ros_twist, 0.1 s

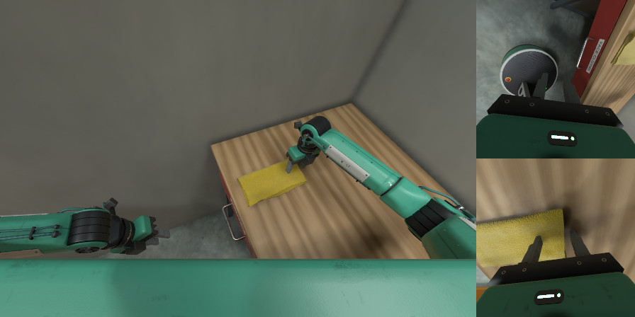R 574 -225 822, -3 8 -100, 39 -92 -8, 58. L 292 229 876, 16 -40 -90, 36 -83 43, 32. Base. Head 0 54. Camera 127 1 1511, 58 0 -82, 0 -100 0

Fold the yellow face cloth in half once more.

right_twist: {linear: {x: -0.002, y: 0.005, z: -0.020}, angular: {x: 0.00, y: 0.00, z: 0.00}}
right_gripper: {position: 0.058}
left_twist: {linear: {x: 0.000, y: 0.000, z: 0.000}, angular: {x: 0.00, y: 0.00, z: 0.00}}
left_gripper: {position: 0.032}
cmd_vel: {linear: {x: 0.000, y: 0.000}, angular: {z: 0.00}}
head: {pan: 0.00, tilt: 0.00}
